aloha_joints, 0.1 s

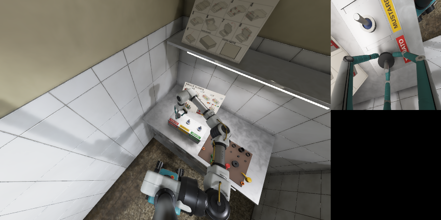R joints 80 10 -75 65 -105 96 125, 596 64 151, 0 1 -100, -30 96 1, 54, tips 0 -31 199, 30 13 199, -27 24 200. Torso joints 433. Base. Camera 50 17 1094, 51 17 -85, 31 -95 0
[1.395, 0.174, -1.317, 1.126, -1.834, 1.679, 2.184, 0.31, 0.000, -0.031, 0.199, 0.030, 0.013, 0.199, -0.027, 0.024, 0.200, 0.433, 0.000, 0.000, 0.000]

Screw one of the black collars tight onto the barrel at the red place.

[1.441, 0.169, -1.299, 1.128, -1.808, 1.726, 2.188, 0.39, 0.000, -0.040, 0.200, 0.035, 0.019, 0.200, -0.035, 0.023, 0.200, 0.433, 0.000, 0.000, 0.000]
